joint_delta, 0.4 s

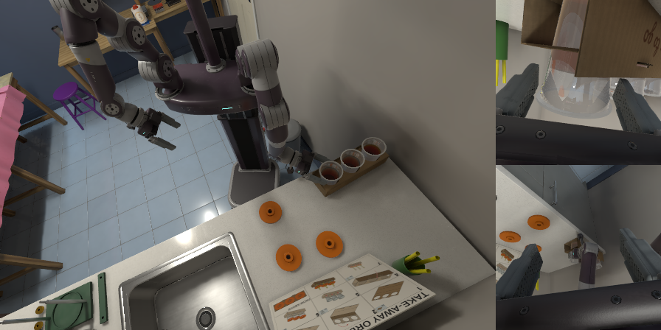R joints 11 14 3 143 -131 -42 30, 289 -116 347, -5 53 -85, -100 -8 1, 94. L joints 21 57 73 63 50 -81 11, 307 464 95, 27 91 -31, -96 28 0, 91. Torso joints 968. Base. Camera 781 347 998, -48 -21 -85, -11 98 -18

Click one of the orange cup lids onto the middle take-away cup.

R500499500501501500500500 L418335547649568507540500 B500500500
